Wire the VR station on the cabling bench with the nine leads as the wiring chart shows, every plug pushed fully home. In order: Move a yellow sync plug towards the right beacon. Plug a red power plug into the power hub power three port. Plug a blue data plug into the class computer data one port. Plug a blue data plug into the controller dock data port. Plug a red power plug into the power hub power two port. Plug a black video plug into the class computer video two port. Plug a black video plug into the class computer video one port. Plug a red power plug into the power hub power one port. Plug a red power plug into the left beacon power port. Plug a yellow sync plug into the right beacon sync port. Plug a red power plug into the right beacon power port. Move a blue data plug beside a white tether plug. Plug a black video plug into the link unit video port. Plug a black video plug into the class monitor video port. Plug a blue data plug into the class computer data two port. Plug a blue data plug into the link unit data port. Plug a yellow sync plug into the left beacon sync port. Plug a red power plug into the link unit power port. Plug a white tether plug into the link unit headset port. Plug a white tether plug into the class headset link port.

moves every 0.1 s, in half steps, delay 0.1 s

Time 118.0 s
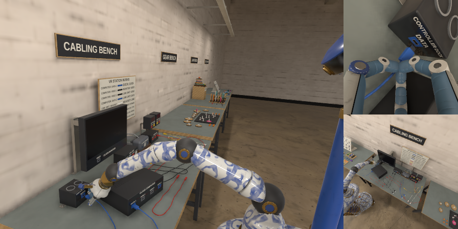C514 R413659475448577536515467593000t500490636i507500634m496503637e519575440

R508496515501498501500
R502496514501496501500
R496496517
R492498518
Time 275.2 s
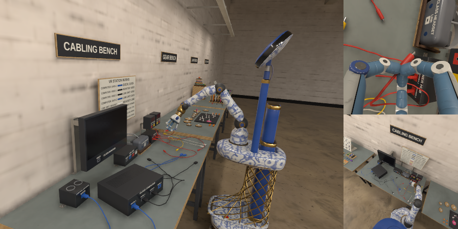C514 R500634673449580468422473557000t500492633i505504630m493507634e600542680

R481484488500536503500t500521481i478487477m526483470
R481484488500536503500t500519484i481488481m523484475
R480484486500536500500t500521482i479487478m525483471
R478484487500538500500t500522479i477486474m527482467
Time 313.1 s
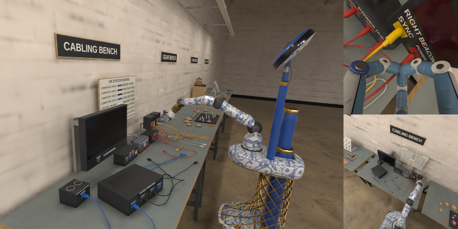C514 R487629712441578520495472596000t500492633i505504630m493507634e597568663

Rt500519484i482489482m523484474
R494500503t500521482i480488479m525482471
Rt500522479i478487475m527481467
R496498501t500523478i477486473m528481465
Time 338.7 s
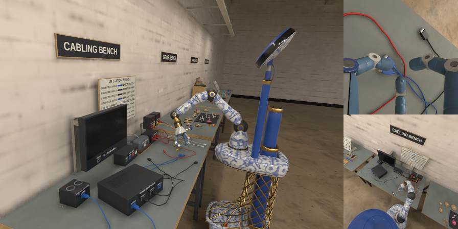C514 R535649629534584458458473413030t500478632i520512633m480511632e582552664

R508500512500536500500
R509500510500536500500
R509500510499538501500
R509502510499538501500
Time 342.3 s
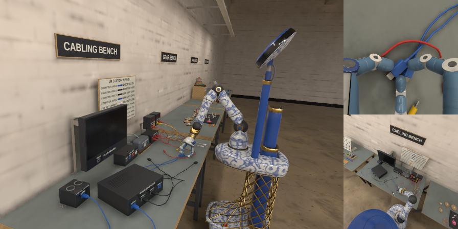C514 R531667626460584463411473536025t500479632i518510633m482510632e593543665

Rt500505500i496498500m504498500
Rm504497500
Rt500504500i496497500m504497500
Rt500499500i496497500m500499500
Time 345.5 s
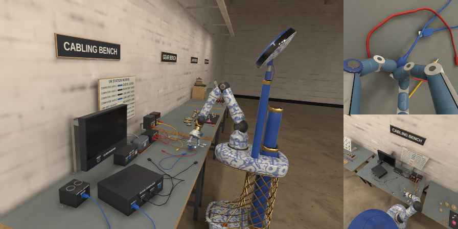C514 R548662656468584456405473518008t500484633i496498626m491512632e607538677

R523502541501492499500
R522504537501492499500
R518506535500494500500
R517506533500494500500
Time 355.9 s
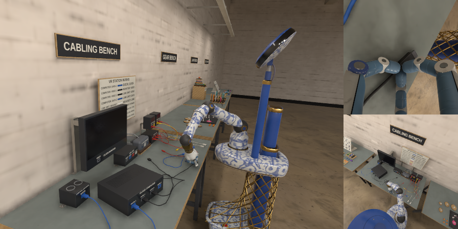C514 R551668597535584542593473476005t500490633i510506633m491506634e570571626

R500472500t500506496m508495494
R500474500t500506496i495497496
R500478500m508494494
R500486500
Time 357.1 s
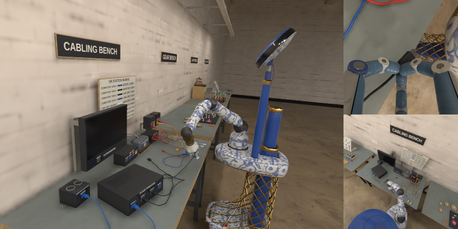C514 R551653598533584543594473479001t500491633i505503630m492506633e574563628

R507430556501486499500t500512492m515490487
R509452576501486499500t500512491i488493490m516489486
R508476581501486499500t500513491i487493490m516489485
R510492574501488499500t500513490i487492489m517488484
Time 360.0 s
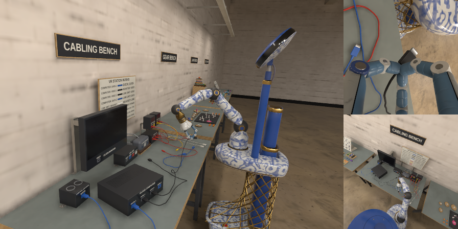C514 R546629622554584501542473414000t500492634i505503631m493507634e583549652

R489492499500536500500
R487494501500536500500
R487494501499538501500
R487492501499538501500
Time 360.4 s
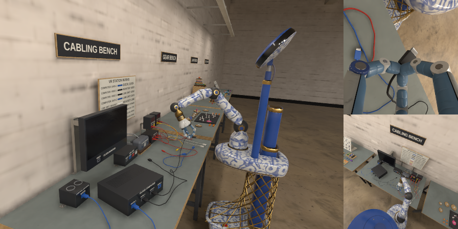C514 R544628622553584488520473406000t500492633i505503631m493507634e584548654

R487494501500538500500
R486496499500536500500
R486496499500538500500
R487494501500538500500
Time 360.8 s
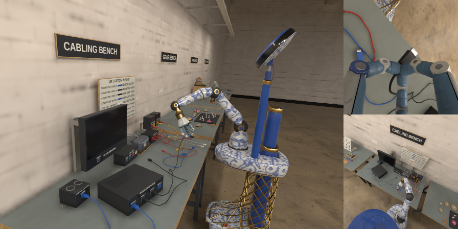C514 R541626621547584473492473404000t500492634i505503631m493507634e586546656

R487496501499538501500m528481464
R489496499499538501500
R489496499500536500500
R487498498500536500500
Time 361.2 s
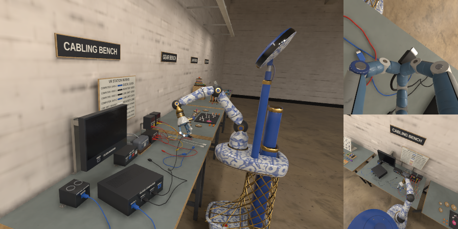C514 R538625620537584460465473410000t500492634i505503631m493507634e590544658

R486498499500538500500
R487496501500538500500
R487496498499538501500
R487498498499538501500
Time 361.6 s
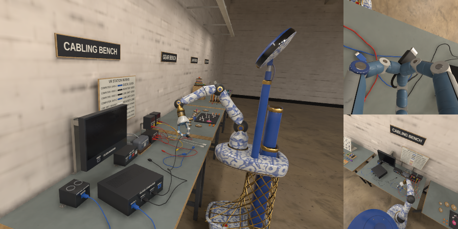C514 R534625620525584452441474424000t500492634i505503631m493507635e594541659

R489498499500538500500
R489498499500536500500
R487498498501536501500
R487498498501538501500
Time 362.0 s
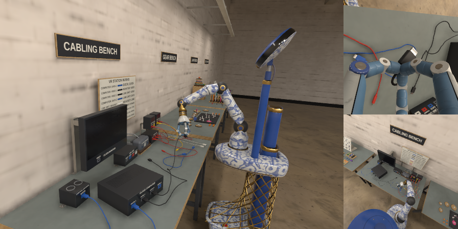C514 R531625619510584446422473444000t500492634i505503631m493507635e599538658

R487498498499538501500
R487500498499538501500
R487500498500538500500
R489498497500538500500
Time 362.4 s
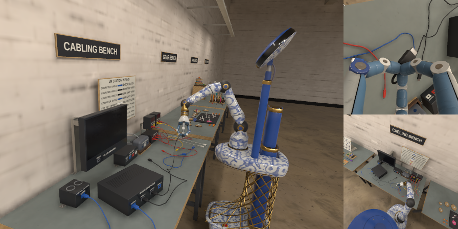C514 R528625619494584446409473469000t500492634i505503631m493507635e604535657

R487498498501536501500t500524478
R487498498501536501500
R488500495500538500500
R488500495500538500500
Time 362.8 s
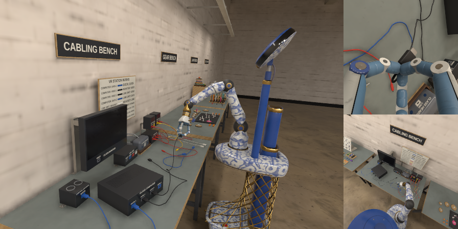C514 R524625618479584450404473495000t500492634i505503631m493507635e609532654

R488498495501538501500
R487498498501538501500
R487500498500536500500
R486498496500536500500
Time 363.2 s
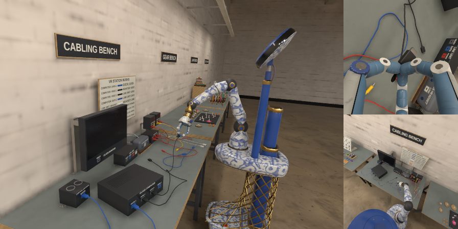C514 R521625617465584458407473523000t500492634i505503631m493507635e613530651

R488498495501538501500
R488498495501538501500
R486500496500538500500
R486500496500538500500
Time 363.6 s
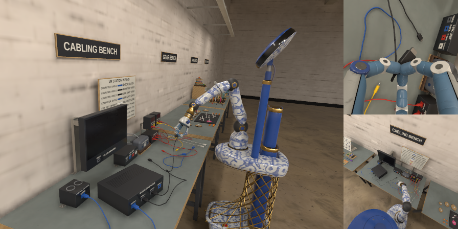C514 R518625617455584470417473549000t500492634i505503631m493507635e615529647

R486498494501538501500
R486498494501538501500
R486500496500538500500
R485500498500538500500
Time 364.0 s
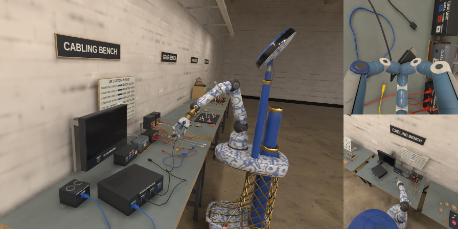C514 R515625616448584484434473570000t500492634i505503631m493507635e615530641

R486500496501538501500
R485500495501540501500
R489498497500532500500e498510453
hold
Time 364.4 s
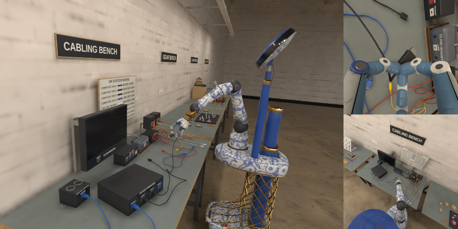C514 R511625615446584499457473586000t500492634i505503631m493507635e614531631

R500500500501504501500
hold
hold
hold
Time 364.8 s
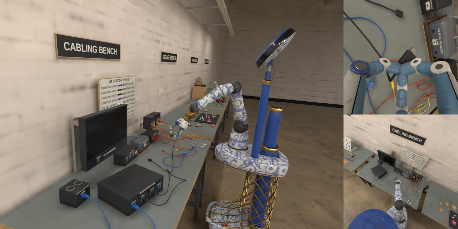C514 R510624615445584503463473589000t500492634i505503631m493507635e614532628

hold
hold
R501502501
hold
R499500501
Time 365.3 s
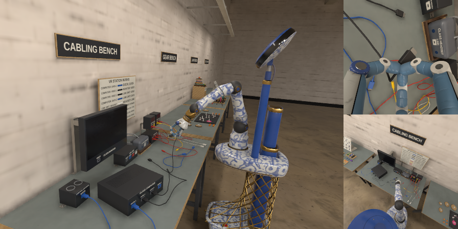C514 R511625616445584503463472589000t500492634i505503631m493507635e614532628

hold
hold
R495498497500516500500
R488500495500532500500
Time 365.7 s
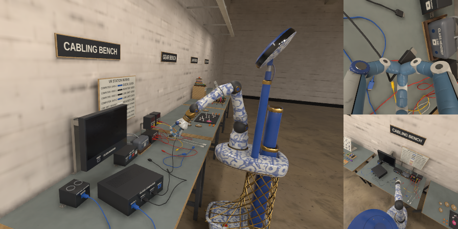C514 R510625616446584504464473589000t500492634i505503631m493507635e614532628

R485500495500536500500
R483498496500538500500
R483498496500538500500
R485500495501538501500
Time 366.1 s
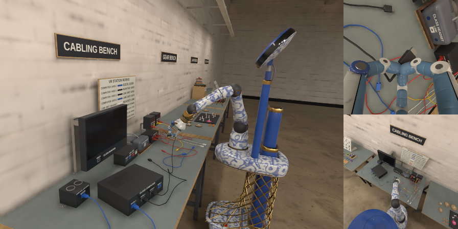C514 R507625615449584518490473596000t500492634i505503631m493507635e612536618

R483500496501538501500
R483500496500538500500
R483500496500538500500
R483500496501536501500
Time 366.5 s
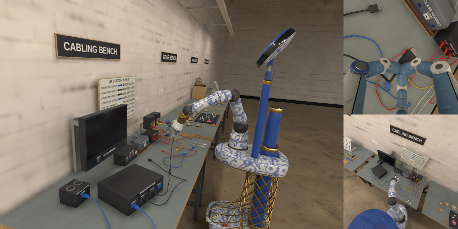C514 R504625614457584532518473595000t500492634i505503631m493507635e607543609

R486500496501532501500
R489500497501528499500
R490500498500522500500
R493500501500516500500
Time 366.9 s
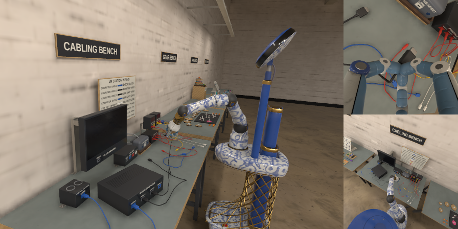C514 R501625614466584542540473587000t500492634i505503631m494507635e601551602

R497500500
hold
hold
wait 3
R499498501
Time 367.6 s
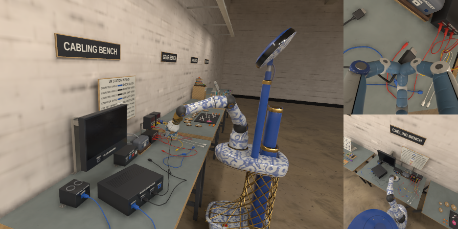C514 R500625614468584544544473585000t500492634i505503631m494507635e598554601

hold
hold
hold
R501480501
R501464501
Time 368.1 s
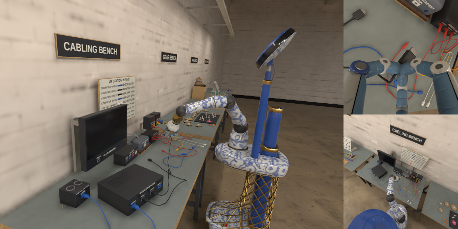C514 R500625614468584544544473585000t500492634i505503631m494507635e598554601

R500464500
R500472500
R500484500
hold
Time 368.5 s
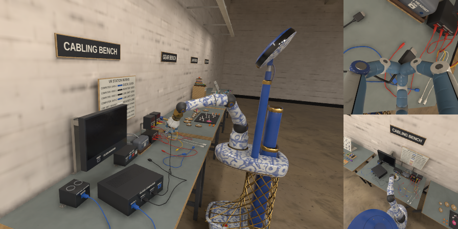C514 R500617614468584543544473585000t500492634i505503631m493507635e599552603

hold
hold
hold
B500501500
B500504500
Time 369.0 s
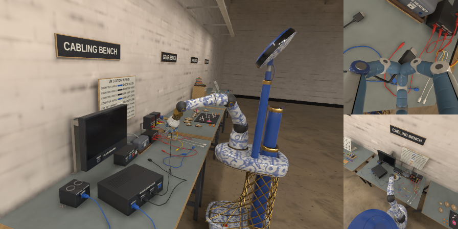C514 R500617614468584544544473585000t500492634i505503631m493507635e599552603

B500507500
B500510500
B500512500
B500515500
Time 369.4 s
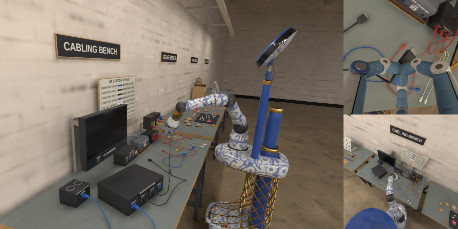C514 R499617610468584544544473585000t500492634i505503631m494507635e598552600

B500518500
B500521500
B500523500
B500525500
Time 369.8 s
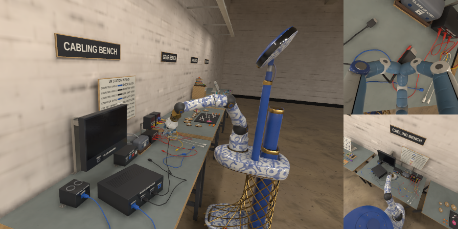C514 R496617602468584544544473585000t500492634i505503631m494507635e596552593

B500528500
B500531500
B500533499
B500534499
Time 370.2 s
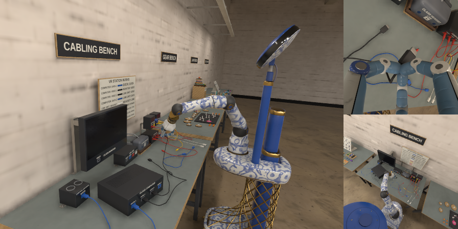C514 R492617589468584544544473585000t500492634i505503631m494507635e591552578

B500537500
B500539500
B500540500
B500542500
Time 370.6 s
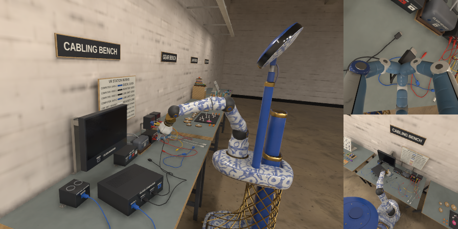C514 R487617575468584544544473585000t500492634i505503631m494507635e587552566

B499544500
B499545500
B500546500
B500547500
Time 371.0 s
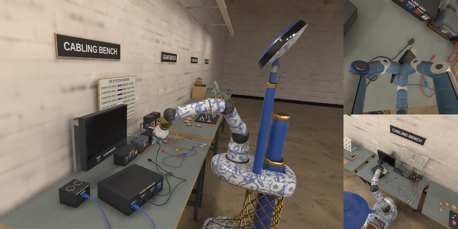C514 R481617556468584544544473585000t500492634i505503631m494507635e581552548

B500548499
B500549499
B500550500
B500550500
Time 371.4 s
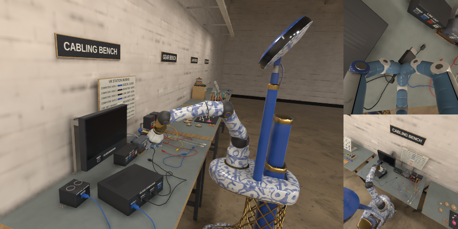C514 R474617536468584544545473585000t500492634i505503631m494507635e574552528

B500550500
B500551500
B500550500
B500550499
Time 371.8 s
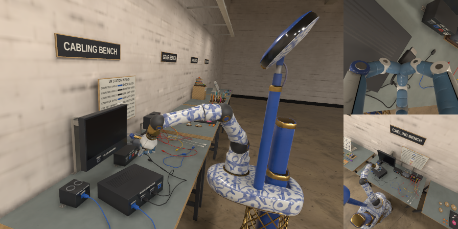C514 R467617515468584544544473585000t500492634i505503631m494507635e567552507

B500550499
B499550500
B499549500
B500548500
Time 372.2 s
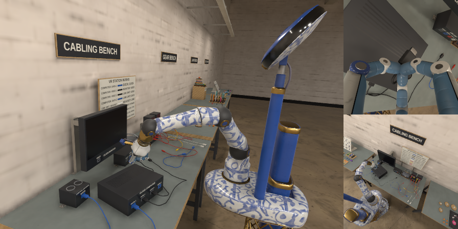C514 R460617494468584544545473585000t500492634i505503631m494507635e560552486

B500547500
B500546500
B500544500
B500543500
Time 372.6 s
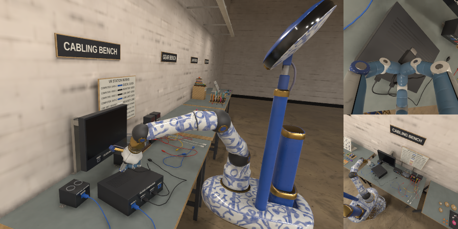C514 R454617475468584544545473585000t500492634i505503631m494507635e553552466

B500542500
B500540499
B500538499
B500536500
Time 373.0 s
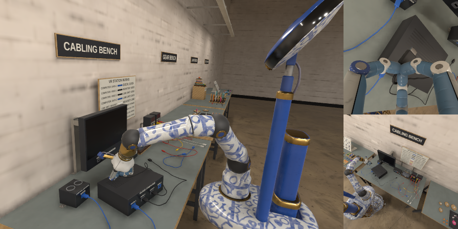C514 R448617458468584544545473585000t500492634i505503631m494507635e547552448

B500535500
B500533500
B500530500
B500527500
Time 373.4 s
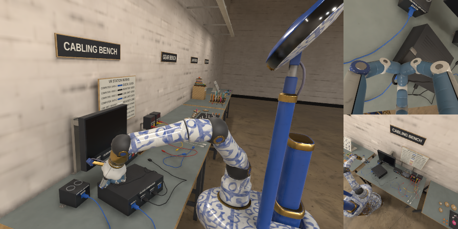C514 R443617443468584544545473585000t500492634i505503631m494507635e542552434

B500525500
B500522500
B500520500
B500518500
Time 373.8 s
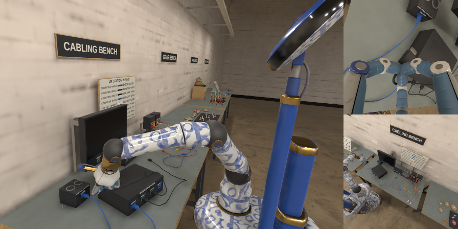C514 R439617434468584544545473585000t500492634i505503631m494507635e538552423

B499515500
B499512500
B500509500
B501506500
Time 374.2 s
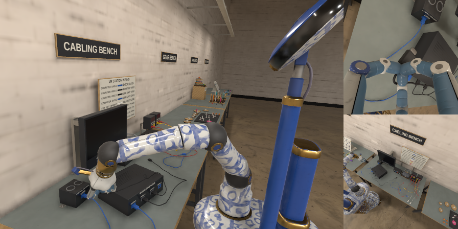C514 R437617427468584544545473585000t500492634i505503631m494507635e536552416

hold
hold
hold
R502482511
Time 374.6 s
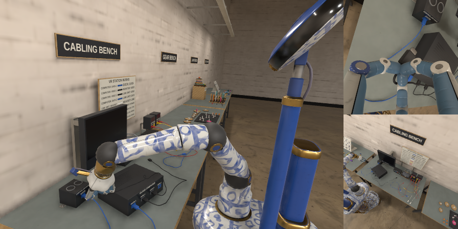C514 R437617427468584544545473585000t500492634i505503631m494507635e536552415

R506468527500498500500
R512482559500494500500
R517504587501490501500
R519518599501490501500
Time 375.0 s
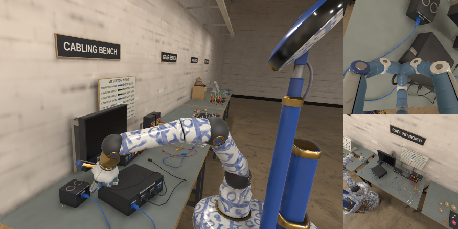C514 R439614436466584543542473587000t500492634i505503631m494507635e538547419

R522522599500490500500
R520522597500490500500i474485470
R520520600501492501500
R520520600501492501500
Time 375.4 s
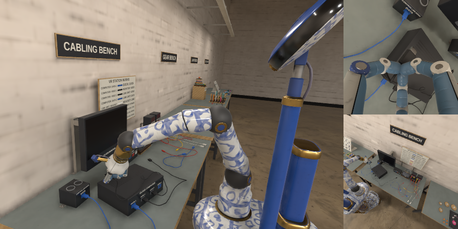C514 R442619458462583540535472589000t500492634i505503632m494507635e542540428

R520520597500490500500m528480463
R519520599500490500500
R519520599501490501500
R519522599501490501500
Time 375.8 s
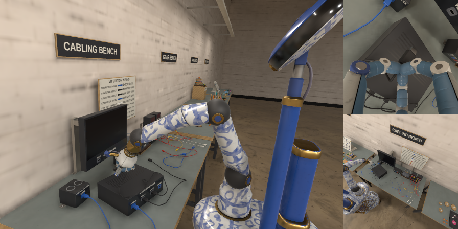C514 R446623480459583538529472592000t500492634i505503632m494507635e543536438

R520522597500490500500
R520520597500490500500
R520520600500490503500
R520520600500490503500
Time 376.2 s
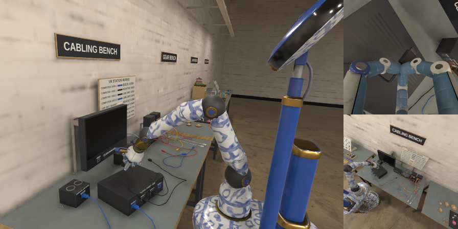C514 R450628502456583535522472593000t500492634i505503632m494507635e542534451

R519520599501490501500
R520520597501490501500
R522522599499490501500
R520522600499490501500
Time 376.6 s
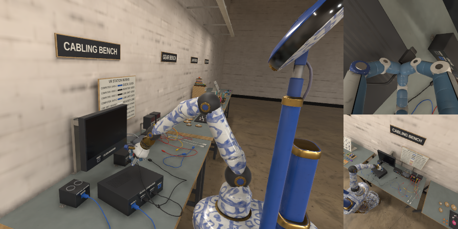C514 R454634526452582531514472595000t500492634i505503632m494507635e541535472

R519522602501490501500
R519524599501490501500
R520526597500490503500
R520530597500490503500
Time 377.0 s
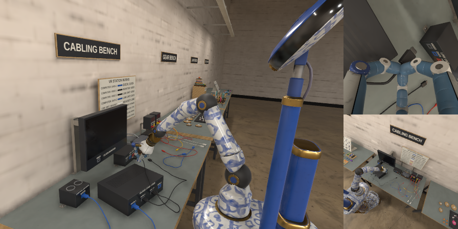C514 R458639546450582529508472596000t500492634i505503632m494507635e542538487

R516534596499490501500
R504544591499490501500
R488554583501490501500
R471558558501490501500
